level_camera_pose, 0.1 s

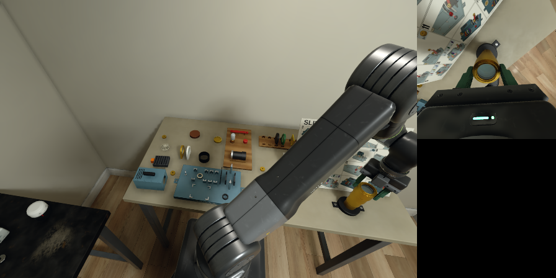R 577 617 357, 0 100 1, 63 1 -77, 59. Base. Camera 751, 0 70 71, 100 0 0
R644654339500600501563501423059 B500500500

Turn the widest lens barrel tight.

R644654339500600501564501423074
